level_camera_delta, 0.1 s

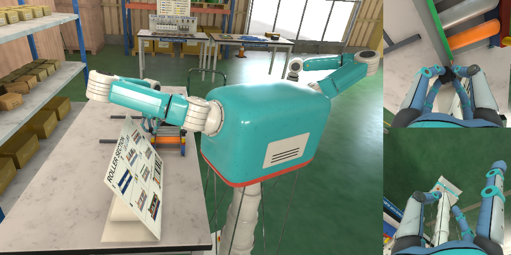R 549 518 1235, -1 100 0, 34 1 -94, 32, tips 0 -23 123, 92 0 112, 0 23 123, -94 0 111. L -156 597 1015, 0 100 1, 88 0 48, 27, tips 0 19 123, 13 0 123, 0 -22 122, -22 0 122. Base. Camera 1586, 3 49 87, 100 -6 0

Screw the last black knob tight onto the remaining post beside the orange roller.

R500500500500500500501t500500500i504500496m500501500r497500497 L503502498500555500485t501482490i481501489m507524485r516501493 B500500500
